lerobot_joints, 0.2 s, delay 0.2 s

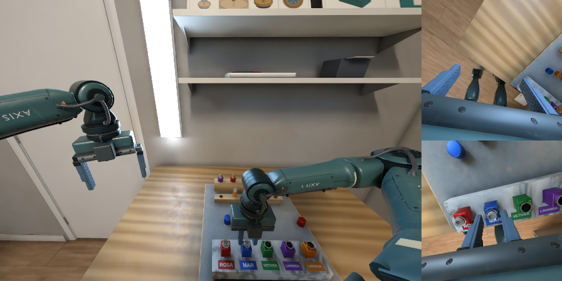R joints 95 69 -106 136 -97 81 -88, 312 -247 107, 1 0 -100, -42 -91 0, 32. L joints 110 19 -91 79 -72 99 -119, 492 62 305, 0 0 -100, 0 -100 0, 110. Torso joints 432. Base. Camera 114 -38 546, 84 -37 -40, -41 -91 0
{"right_j1.pos": 95.4, "right_j2.pos": 69.1, "right_j3.pos": -106.0, "right_j4.pos": 136.4, "right_j5.pos": -97.2, "right_j6.pos": 81.2, "right_j7.pos": -87.5, "right_grip.pos": 29, "left_j1.pos": 110.1, "left_j2.pos": 19.0, "left_j3.pos": -91.2, "left_j4.pos": 78.7, "left_j5.pos": -72.2, "left_j6.pos": 98.9, "left_j7.pos": -119.1, "left_grip.pos": 100, "t1.pos": 432.4, "forward.pos": 0.0, "left.pos": 0.0, "turn_left.pos": 0.0}

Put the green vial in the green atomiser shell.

{"right_j1.pos": 97.8, "right_j2.pos": 74.4, "right_j3.pos": -102.7, "right_j4.pos": 126.7, "right_j5.pos": -92.0, "right_j6.pos": 84.5, "right_j7.pos": -103.0, "right_grip.pos": 29, "left_j1.pos": 110.1, "left_j2.pos": 19.0, "left_j3.pos": -91.2, "left_j4.pos": 78.7, "left_j5.pos": -72.2, "left_j6.pos": 98.9, "left_j7.pos": -119.1, "left_grip.pos": 100, "t1.pos": 432.4, "forward.pos": -0.2, "left.pos": 0.0, "turn_left.pos": 0.0}
